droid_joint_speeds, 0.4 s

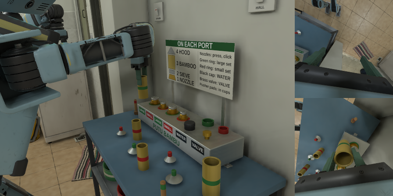R joints 121 13 -94 69 -83 90 -59, 587 -63 208, 0 0 -100, 91 40 0, 47. L joints 141 66 -85 124 -65 107 -117, 362 300 346, 0 1 -100, 0 100 1, 110. Torso joints 424. Base. Camera -90 -898 463, 61 73 -30, 75 -66 -7

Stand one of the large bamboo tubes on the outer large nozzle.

[0.01, -0.19, 0.08, -0.65, -0.04, 0.14, -2.06, 0.66, 0.00, 0.00, 0.00, 0.00, 0.00, 0.00, 0.00, 0.00, 0.000, 0.000, 0.000, 0.000]
